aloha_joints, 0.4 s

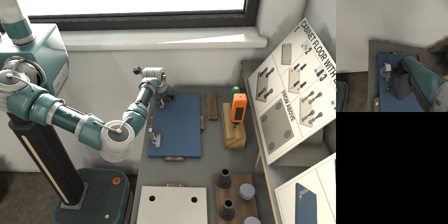R joints 68 16 -86 98 62 -65 27, 449 146 35, -18 -11 -98, 52 83 -18, 5, tips 17 32 106, 18 62 108, 6 43 74, -10 40 66, -21 39 59. Torso joints 688. Base. Camera 608 -721 851, -11 70 -70, 99 10 -6
[1.195, 0.282, -1.501, 1.711, 1.089, -1.129, 0.465, 0.06, 0.017, 0.032, 0.106, 0.018, 0.062, 0.108, 0.006, 0.043, 0.074, -0.010, 0.040, 0.066, -0.021, 0.039, 0.059, 0.688, 0.000, 0.000, 0.000]

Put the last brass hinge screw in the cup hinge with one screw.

[1.219, 0.283, -1.470, 1.632, 1.055, -1.123, 0.475, 0.06, 0.017, 0.031, 0.106, 0.018, 0.062, 0.107, 0.006, 0.043, 0.074, -0.010, 0.040, 0.065, -0.021, 0.039, 0.059, 0.688, 0.000, 0.000, 0.000]
